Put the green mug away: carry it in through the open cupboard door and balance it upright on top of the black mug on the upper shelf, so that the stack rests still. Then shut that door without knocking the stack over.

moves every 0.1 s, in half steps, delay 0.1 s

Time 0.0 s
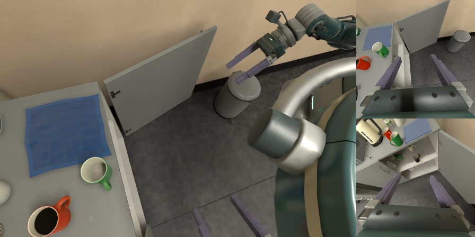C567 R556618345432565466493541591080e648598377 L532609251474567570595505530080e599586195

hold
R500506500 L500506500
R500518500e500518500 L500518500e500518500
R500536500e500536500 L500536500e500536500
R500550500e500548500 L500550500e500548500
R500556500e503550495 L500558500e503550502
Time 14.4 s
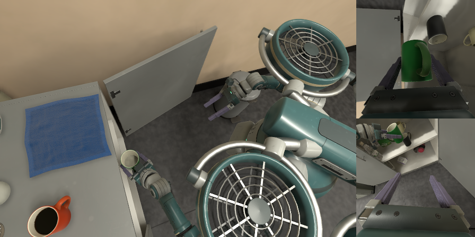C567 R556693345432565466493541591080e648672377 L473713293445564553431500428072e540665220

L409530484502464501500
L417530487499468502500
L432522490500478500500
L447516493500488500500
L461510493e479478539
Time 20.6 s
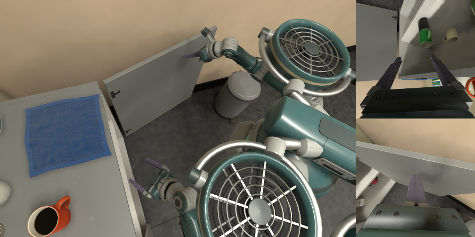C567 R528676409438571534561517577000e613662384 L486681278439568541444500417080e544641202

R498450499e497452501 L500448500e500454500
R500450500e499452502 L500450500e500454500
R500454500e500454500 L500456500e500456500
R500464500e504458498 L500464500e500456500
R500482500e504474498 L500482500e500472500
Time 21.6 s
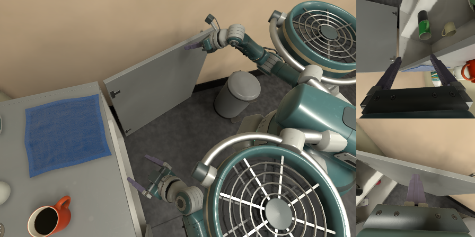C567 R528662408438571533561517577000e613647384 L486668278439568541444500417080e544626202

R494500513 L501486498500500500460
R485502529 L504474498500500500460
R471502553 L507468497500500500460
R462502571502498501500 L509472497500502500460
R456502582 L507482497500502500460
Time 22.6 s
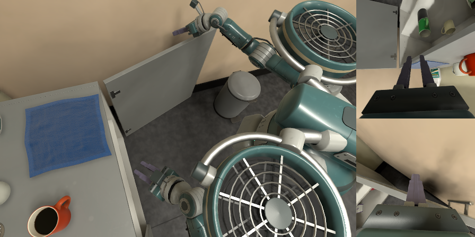C567 R514668433437571532560517578000e598635382 L488661277439568542443500418017e545623201

R508552488502496501500
R515528474502494501500
R521510466502494501500
R524504461500492500500
R529504443501486498500
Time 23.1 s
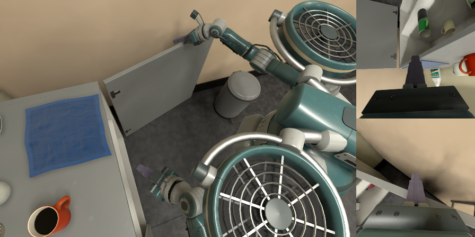C567 R516676430435569531557517581000e602642382 L488661277440568542443500418000e545623201

R537504421501478498500
R541504400501472498500e571538502
R542504386501466498500
R536504379503464499500
R529504375503464499500
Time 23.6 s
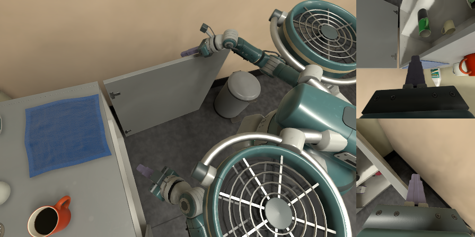C567 R525676411431569520541515590000e618650383 L488661277440568542443500418000e545623201

R522502375503464499500
R518500374503464499500
R510500376503466499500
R502500376502466501500
R493500375502464501500
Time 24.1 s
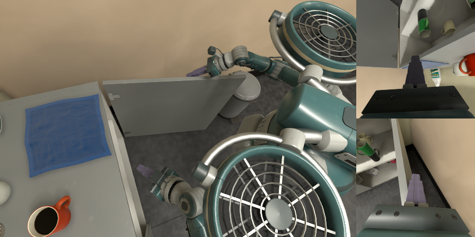C567 R532677377428569500510511599000e627654382 L488662277440568542443500418000e545623201

R486500374503462502500
R478500376503460502500
R471500376503460502500
R460500378503460502500
R456500383503462502500
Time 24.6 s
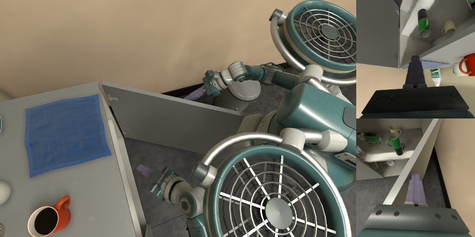C567 R528677350430569481481508598000e619658377 L488662277440568542443500418000e545623201

R450500389503462502500
R445500392503462502500
R439498398502462504500
R434500405502466504500
R435500414502468504500
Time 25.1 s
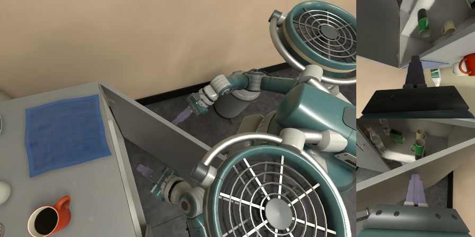C567 R515677319439568459447504585000e599657367 L488661277439568542443500418000e545623201

R436500423502470504500
R439498434502474504500
R442498443502476504500
R445500453501478503500
R448500462501480503500
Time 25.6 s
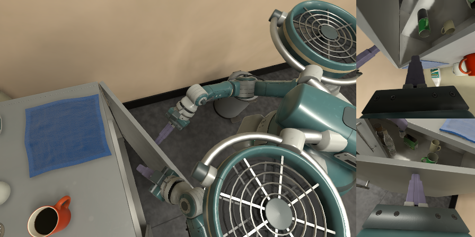C567 R500677301449568447428501570000e583649354 L488661277439568542443500418000e545623201

R457498471501484503500
R467498477501488503500
R482500488
hold
hold
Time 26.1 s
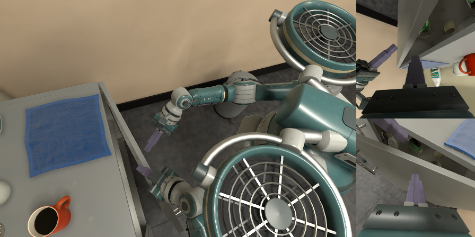C567 R492676295455567442421500561000e574637340 L488661277439568542443500418000e545623201

hold
hold
hold
hold
hold
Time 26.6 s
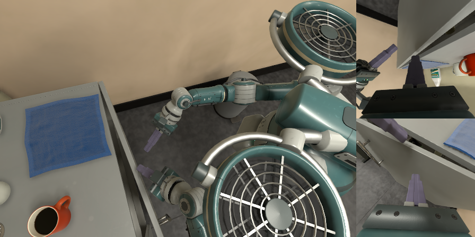C567 R492677295454567442421500562000e574637341 L488661277440568542443500418000e545623201

hold
hold
R508498503 L502502516499494497500
R518492505500500500540 L503508531499488497500
R537486513500500500540 L504522551498482496500
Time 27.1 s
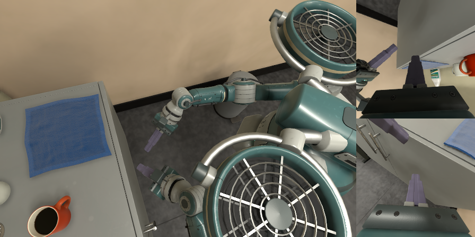C567 R493676295454567442421500562000e574638341 L488662279439569540445500416000e544624202

R552478516500500500540 L504538558498478496500
R564476519500500500540e538544555 L505554547498482496500
R563476518500500500540 L501564523498488499500
R549482514500500500540 L489556498500490500500
R532488507498498499540 L476538489501484503500
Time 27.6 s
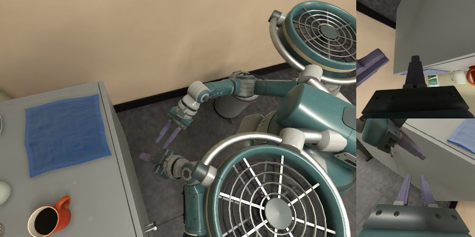C567 R504672299454567442422499562023e582647354 L488672289436571531457500410000e536640216

R515494503498498499540 L467516485501478503500
R504496501498498499539 L462506484501476503500
R500500500500500500500 L464500482502476501500
L464500482501476503500
L471498485499480502500
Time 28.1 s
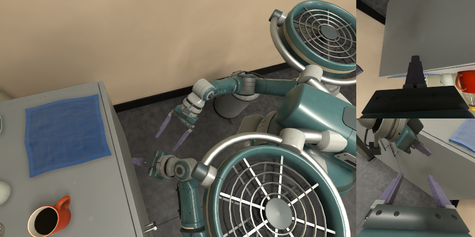C567 R509670300454567442421500562072e584649357 L480677285430569519475501403000e536643220

L478500490499484502500
L487500494
hold
hold
hold
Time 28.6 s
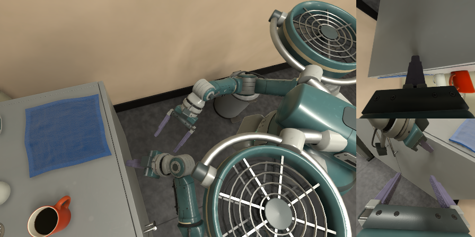C567 R509670301454567442421500562080e584649357 L476677283429569512483500401000e535644223

hold
R498498499
hold
hold
R498500499
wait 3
L507494497500500500540
L518486495500500500540
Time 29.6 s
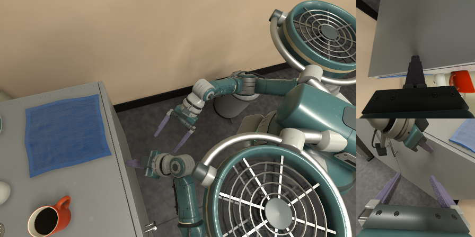C567 R508670300454567442421500562080e584648356 L476677283429569512483500401000e535644223

L535478495500500500540
L546470493500500500540
L552466492500500500540
L549466492500500500540
L541472494500500500540
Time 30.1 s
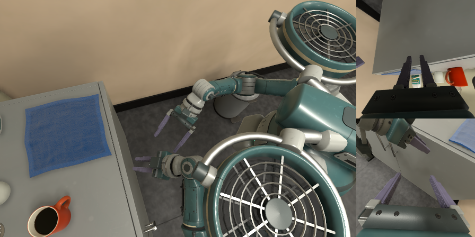C567 R508670300454567442421500562080e584648356 L483672282428569512483500401022e535642220

L529482496500500500540
L514492497500498500536
hold
hold
L500500500
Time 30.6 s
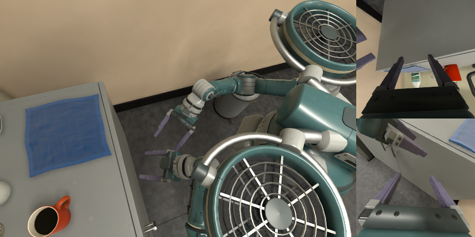C567 R508670300454567442421500562080e584649356 L491667280428568512484500401067e535641220

hold
hold
hold
hold
hold
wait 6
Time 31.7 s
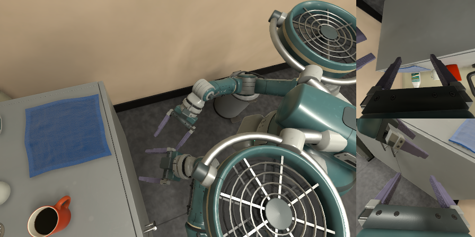C567 R508670300454567442421500562080e584649356 L491667280428568512484500401080e535641220

hold
hold
hold
hold
hold
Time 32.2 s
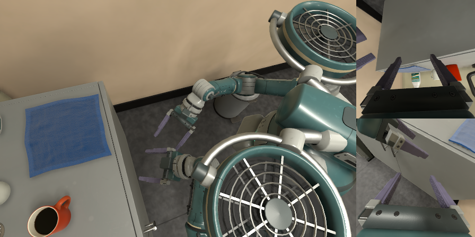C567 R508670300454567442421500562080e584649356 L491667280428568512484500401080e535641220

done
